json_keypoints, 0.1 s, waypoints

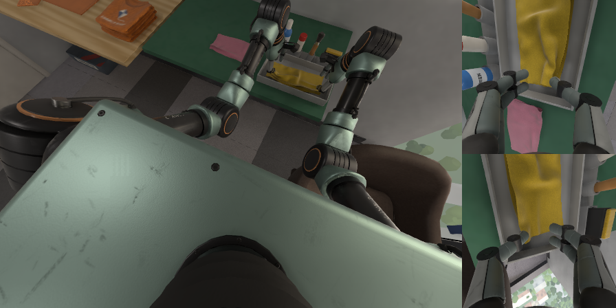R 686 -106 67, 39 15 -91, 92 -2 39, 32, tips 0 -25 145, 12 24 146, -12 24 146. L 689 94 67, 38 -16 -91, -92 1 -39, 33, tips 0 26 145, 12 -24 146, -12 -24 146. Base. Camera 102 22 563, 28 14 -95, 43 -90 0
{"right": {"points": [639.3, -124.1, 175.9, 661.5, -105.6, 56.5, 709.8, -106.5, 76.8], "thumb": [0.0, -25.3, 145.3], "index": [11.5, 24.3, 146.4], "middle": [-11.5, 24.2, 146.4]}, "left": {"points": [643.5, 113.3, 176.0, 665.0, 94.9, 56.4, 713.7, 94.1, 77.0], "thumb": [0.0, 25.7, 145.0], "index": [11.5, -24.5, 146.2], "middle": [-11.5, -24.2, 146.1]}, "base": [0.0, 0.0, 0.000]}

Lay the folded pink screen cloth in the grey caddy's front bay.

{"right": {"points": [634.3, -117.8, 211.0, 644.4, -104.6, 88.9, 697.5, -105.6, 105.9], "thumb": [0.0, -26.3, 145.3], "index": [11.5, 25.6, 146.4], "middle": [-11.5, 26.4, 146.3]}, "left": {"points": [638.0, 107.3, 211.1, 647.6, 94.5, 88.9, 700.5, 93.9, 105.8], "thumb": [0.0, 26.8, 145.0], "index": [11.5, -25.8, 146.2], "middle": [-11.5, -25.5, 146.1]}, "base": [0.0, -0.2, 0.000]}
